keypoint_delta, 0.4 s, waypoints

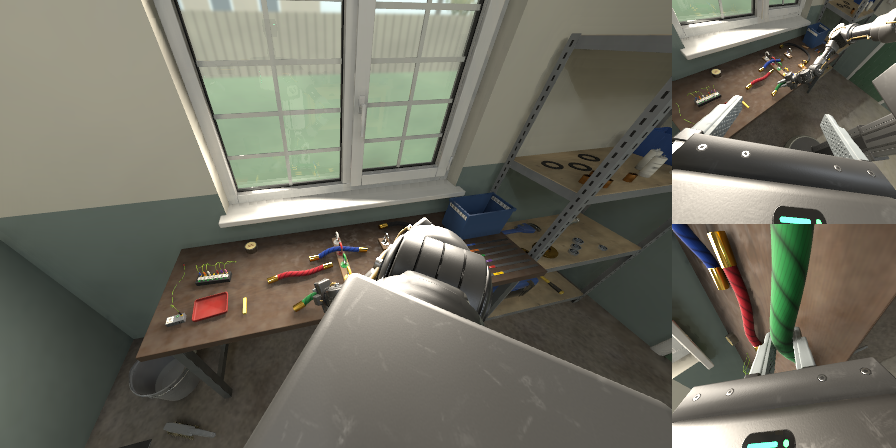R -74 779 497, -42 73 54, 35 68 -65, 23. L -461 291 117, 60 49 63, 74 -5 -67, 110. Camera 834, 0 64 76, 100 0 0

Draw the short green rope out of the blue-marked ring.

R450439525500524466481490492 L500500500
